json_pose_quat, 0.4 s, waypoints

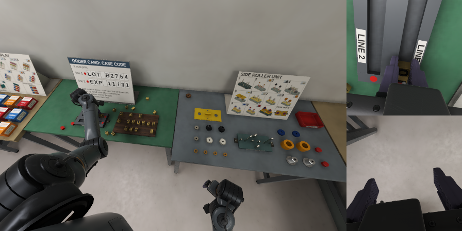R 350 -100 922, 0 0 -100, 0 -100 0, 94. L 211 754 898, 1 1 -100, 81 58 1, 21. Base. Head 42 59. Camera 211 46 1666, 39 35 -85, 67 -74 0
{"right": {"position": [0.350, -0.100, 0.922], "rotation": [0.000, -1.000, 0.000, 0.000], "gripper": 0.094}, "left": {"position": [0.211, 0.754, 0.898], "rotation": [0.004, 0.458, 0.889, 0.006], "gripper": 0.021}, "base": [0.000, 0.000, 0.000], "head": [0.734, 1.021]}

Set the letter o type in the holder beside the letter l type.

{"left": {"position": [0.212, 0.754, 0.896], "rotation": [0.002, 0.458, 0.889, 0.002], "gripper": 0.037}, "head": [0.731, 1.022]}
